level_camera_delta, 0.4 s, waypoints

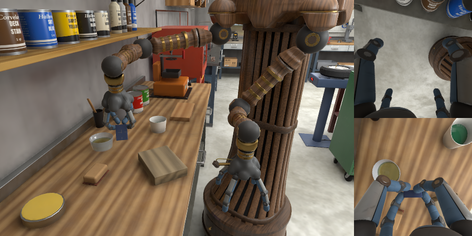R -253 455 977, -3 97 24, 78 17 -60, 34, tips 0 -22 170, 14 0 167, 12 32 174, -34 -12 174. L 255 673 772, 0 100 0, -71 0 70, 195, tips 0 110 179, 110 0 179, 0 -110 179, -110 0 179. Camera 1466, 0 40 92, 100 1 0

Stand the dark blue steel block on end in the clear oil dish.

R464462508534471509485t500500500i500500500m488480490r521512490 L500500500500500500500
